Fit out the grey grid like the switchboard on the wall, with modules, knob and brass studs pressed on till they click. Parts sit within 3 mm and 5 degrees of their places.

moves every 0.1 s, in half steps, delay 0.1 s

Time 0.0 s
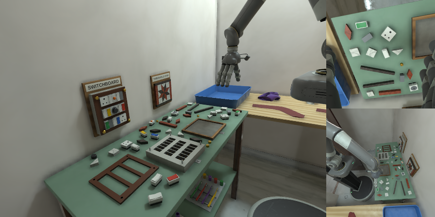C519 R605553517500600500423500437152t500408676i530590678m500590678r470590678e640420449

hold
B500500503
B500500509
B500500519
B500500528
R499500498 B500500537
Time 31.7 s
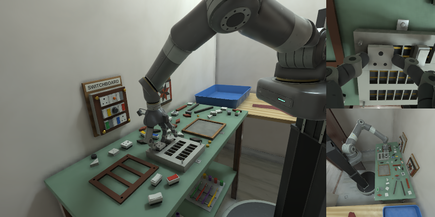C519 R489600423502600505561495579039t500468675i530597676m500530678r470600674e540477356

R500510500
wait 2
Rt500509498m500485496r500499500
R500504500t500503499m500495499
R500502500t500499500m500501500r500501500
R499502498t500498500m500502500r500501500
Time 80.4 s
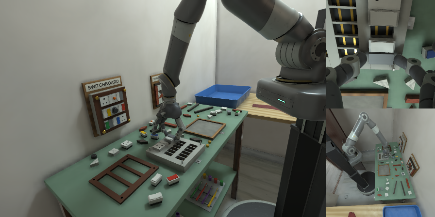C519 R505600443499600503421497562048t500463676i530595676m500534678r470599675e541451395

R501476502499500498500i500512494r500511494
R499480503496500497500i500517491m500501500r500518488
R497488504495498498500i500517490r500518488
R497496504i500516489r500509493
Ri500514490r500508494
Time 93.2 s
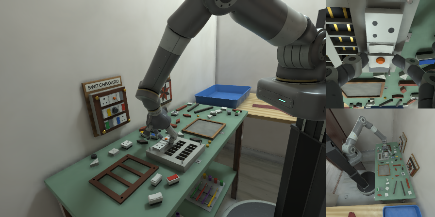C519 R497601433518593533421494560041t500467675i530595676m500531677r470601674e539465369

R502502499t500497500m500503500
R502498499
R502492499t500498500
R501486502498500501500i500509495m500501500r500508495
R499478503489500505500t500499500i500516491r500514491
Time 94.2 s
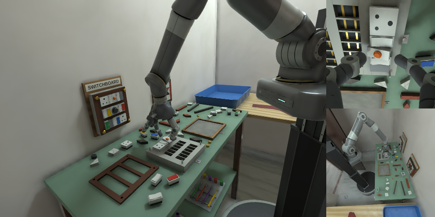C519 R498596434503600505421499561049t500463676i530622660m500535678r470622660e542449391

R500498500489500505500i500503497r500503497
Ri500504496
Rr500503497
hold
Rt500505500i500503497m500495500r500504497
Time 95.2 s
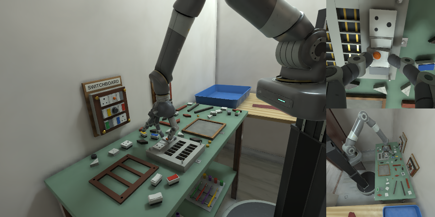C519 R498596434501600500421500561019t500477676i530620661m500519678r470624657e543448396

R501502502t500505499i500504497m500494498r500499501
R500504500t500502500i500503498r500498501
R500504500t500503499i500500499m500494498r500499500
R502504499t500498501i500502498m500503502r500505496
R502504499i500504496m500504502r500505496
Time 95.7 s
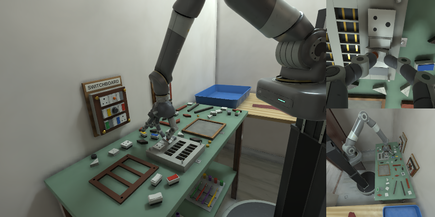C519 R497597434500600500421500561012t500481675i530620662m500516677r470618663e543448396

R504506498i500503497m500504502r500508492
R502508499i500505496m500502501r500504496
R502514499i500503497m500501501r500502498
R502520499i500503497
R501524497i500505496m500498500
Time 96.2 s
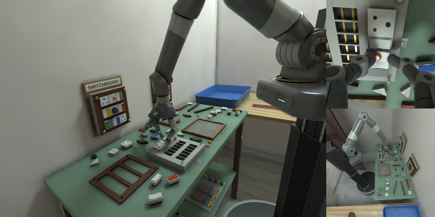C519 R497598434500600500421500561021t500479676i530620661m500523679r470625656e542449397

R502528499500500500500m500497500
R502528499i500505496m500494499
R500530500t500503499i500502498m500488496r500498501
Rt500509497i500498502m500478491r500493506
Rt500517494i500494505m500467485r500493506
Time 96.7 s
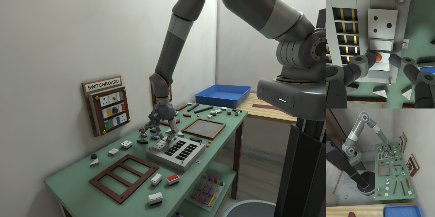C519 R498599434501600499421501561022t500479674i530623658m500524679r470622658e541450397

Rt500526489i500493506m500454476r500492506
Rt500534483i500492506m500444465r500492506
Rt500536481i500492506m500442461r500492506
R502528499i500492506m500443462r500492505
R502530499t500534482i500492505m500444463r500492505
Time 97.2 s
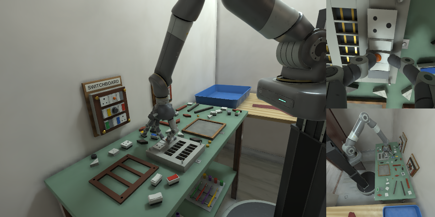C519 R497599434501600499421502561019t500481673i530612667m500523678r470611668e541451397

R502532499t500534483i500492505r500492505
R502534499m500443463r500492505
Rt500535482i500494504m500442461r500492505
Ri500494503r500493504
hold
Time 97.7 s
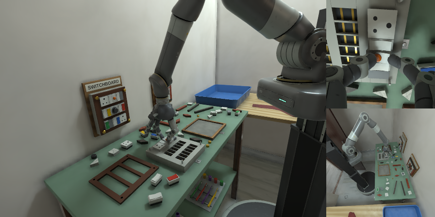C519 R497599434501600499421502561019t500481673i530602673m500523678r470599675e541451397

Ri500499500
Ri500497501
R502536499
R502538499
R502540499i500496501
R502542499
hold
hold
R502544499m500441460
R502546499
Rt500536482
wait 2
R502540499
R502530499
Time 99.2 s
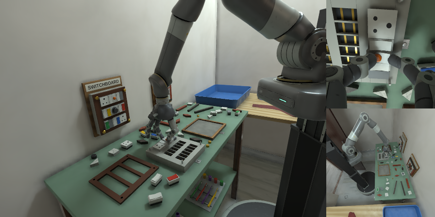C519 R498600434501600499421502561019t500481672i530594676m500523678r470597676e540451398

R502512499
R502492499t500534482m500443462
R505476496t500528485i500501500m500448466
R504462494t500524488i500500501m500454472r500499500
R508470494t500512495i500499501m500470483
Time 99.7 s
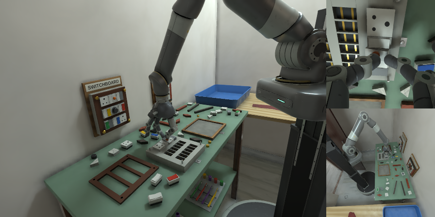C519 R497595435500600500421500561000t500493669i530595676m500509673r470597676e544446396

R500478500t500486507i500523486m500510505r500522486
R498490501
Ri500522486r500520487
Ri500512491r500513490
R500500500i500508494
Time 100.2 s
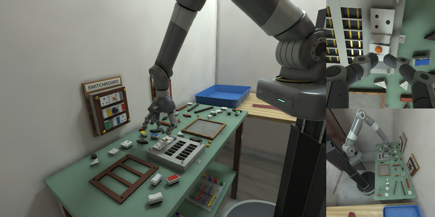C519 R498591434500600500421500561013t500481675i530617663m500517678r470618663e546444395

Ri500506495m500501500
R500502500t500499500r500502498
hold
hold
hold
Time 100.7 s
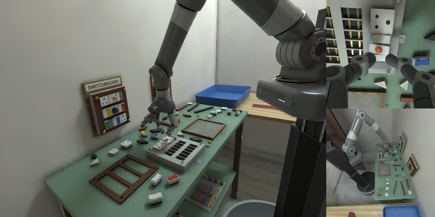C519 R498591434500600500421500561016t500479676i530625657m500519678r470624657e546444395

R500508500497500499500t500501500m500498500
R502518499496502495500t500502499i500499501m500495498r500499501
R502522499496502495500t500507497i500496504m500488495r500495504
R502520499496500495500t500502500i500500501m500496499r500500501
Rt500506498i500495504m500492497r500496504
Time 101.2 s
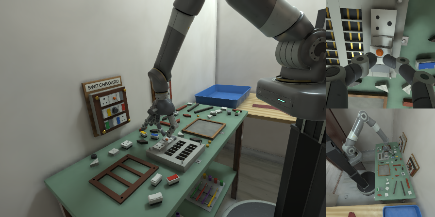C519 R498595434504600497421505562004t500483674i530623658m500510675r470622659e543448397

Rt500498502i500502498m500507503r500503498
Rr500502498
Ri500503497
R500502500i500505496m500503501r500502498
R500504500i500505496r500504496
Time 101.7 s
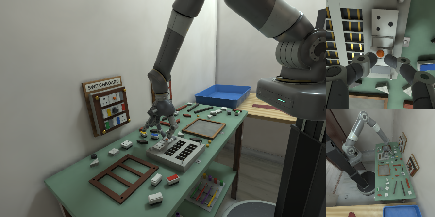C519 R498595434504600496421505561012t500482676i530619662m500517678r470621660e543448398

R500506500i500505496
R500512500i500503497
R500518500i500501499
R500522500
R502526499i500503497
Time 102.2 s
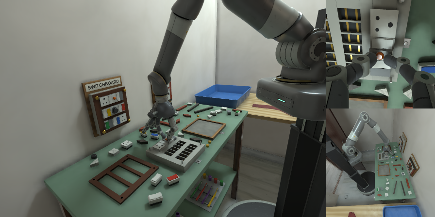C519 R498598434503600497421504561009t500481676i530622659m500514676r470622660e541450398

R505530497m500504503
R505534496m500506504
R503532496t500499500m500510506
R502532499m500510505
Rt500496502i500504496m500510505
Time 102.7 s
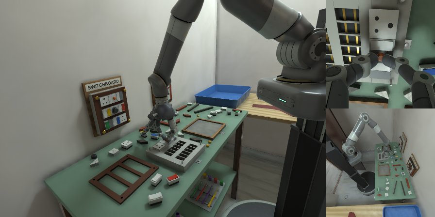C519 R498600434504600496421505562005t500484674i530622659m500512675r470622660e540451399

Rt500496503m500511506
Rt500495503m500513506
Rm500514506
Rt500489503m500520506
R504522498t500478503m500532505
R504512498t500468502m500543504
R504492498t500465502m500547503
R500468504503498501500t500484500m500546503
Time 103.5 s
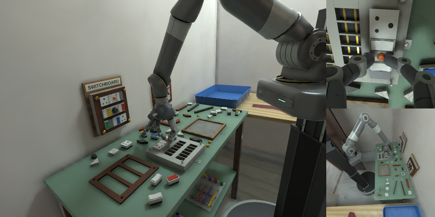C519 R499599434504600496421505561037t500464676i530622659m500524676r470622660e541450398

R501448520500492500500t500500499m500520500
R507438537499482503500t500508500m500489500
R514452569500470504500m500479500
R516474592501458506500m500481499
R517490603503454505500t500502500
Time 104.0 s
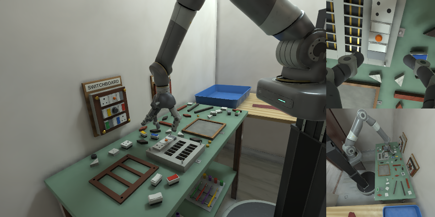C519 R500587445501600498411502546061t500460676i530622659m500544679r470622660e548442408

R519498607503454505500
R521500606503452505500m500498500e514504578
R521500606504452507500e517504576
R519500607504452507500
R521500606505452506500
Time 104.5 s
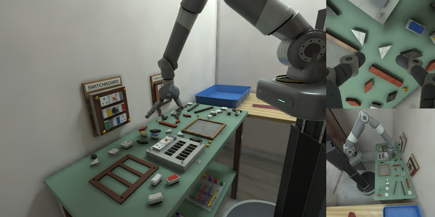C519 R505586475496600500400496501053t500461676i530622659m500537678r470622660e553442430

R521502606505454506500
R521500606505454506500
R521500606507452505500
R521500606507452505500
R521500606507452505500
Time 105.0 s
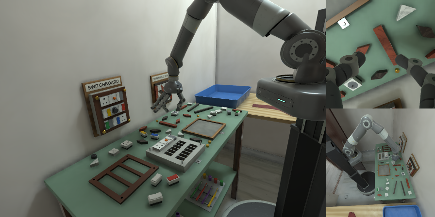C519 R511586504491600502411493456053t500461676i530622659m500537678r470622660e562447452

R521500606510454506500
R520502604510454506500
R519502602509454505500e532538560
R517506594509458505500
R514514578509466505500
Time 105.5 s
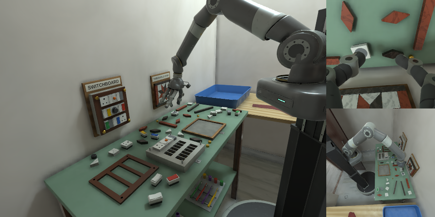C519 R516586533485599504439494421053t500461676i530622659m500537678r470622660e571457469

R510526553506478504500
R505534529504488500500
R499530512503494501500
R495520503
R500510500
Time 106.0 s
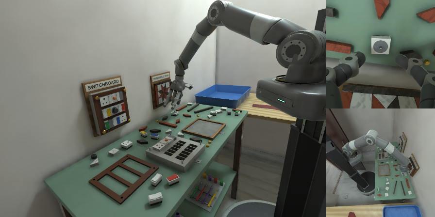C519 R518594544483598504453496412053t500461676i530622659m500537678r470622660e573465476

hold
hold
hold
R498506501
R496514500
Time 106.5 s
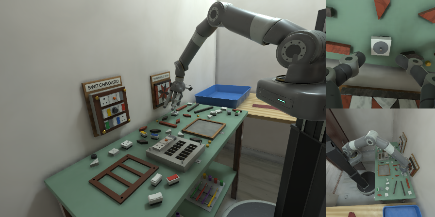C519 R518595544483598505452496412053t500461676i530622659m500537678r470622660e573465476

R494528501
R492538502
R490544503
R492542502
R494530501
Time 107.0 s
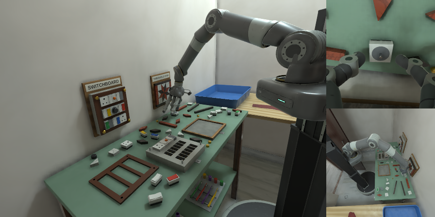C519 R516605544483598505452496412053t500461676i530622659m500537678r470622660e571473479

R496518500
hold
hold
hold
hold
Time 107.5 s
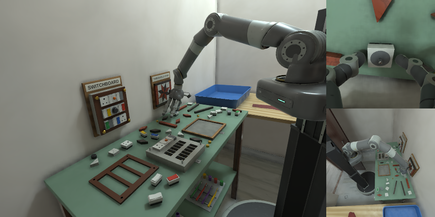C519 R515607544483598505452496412053t500461676i530622659m500537678r470622660e570475479

R500500500t500505500i500503498m500496500r500503497
Rm500490500
Rt500506500m500495500
Rt500506500m500495500
Rt500502499m500497499
R500500500t500506498i500496504m500489497r500501499
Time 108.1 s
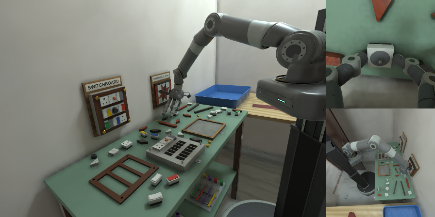C519 R515607544483598505452496412042t500466676i530624657m500531678r470621660e570475479

Rt500510497i500493506m500481495r500497502
Rt500513497i500493506m500480494r500494505
R500500500i500492506m500480494r500493505
R500502500t500514496i500492506r500495504
Ri500492506r500496503
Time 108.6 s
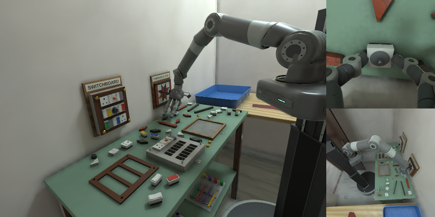C519 R515608544483598505452496412039t500466676i530615665m500529678r470612668e570475480

R500502500i500492505r500494504
Ri500492505r500497502
R502498499t500513497i500492505
R502490499i500492505r500499501
R504476498
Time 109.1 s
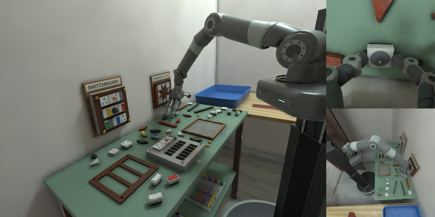C519 R515607544483598505452496412039t500467676i530603673m500529678r470608670e570474479

R504464498
R504460498r500501500
R504462500
R504474498
R502484499
